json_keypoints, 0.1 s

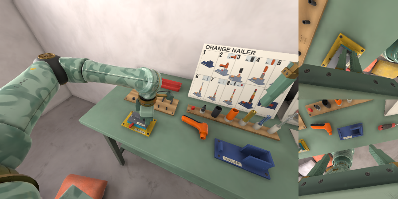R 469 -200 279, -1 -1 -100, 0 -100 1, 110. L 464 156 47, 0 1 -100, -94 -35 0, 12. Base. Head 24 43. Camera 200 33 449, 67 29 -69, 40 -92 0
{"right": {"points": [470.0, -198.9, 399.3, 469.3, -134.5, 278.9, 469.3, -264.5, 279.7]}, "left": {"points": [463.5, 155.1, 167.3, 448.7, 150.5, 47.3, 478.4, 161.4, 47.4]}, "base": [0.0, 0.0, 0.000], "head": [0.412, 0.756]}

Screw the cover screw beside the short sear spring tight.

{"right": {"points": [469.9, -198.9, 399.4, 469.2, -134.5, 279.0, 469.2, -264.5, 279.7]}, "left": {"points": [465.8, 157.1, 167.6, 454.4, 146.2, 47.6, 476.1, 169.2, 47.6]}, "base": [-0.2, 0.2, 0.000]}
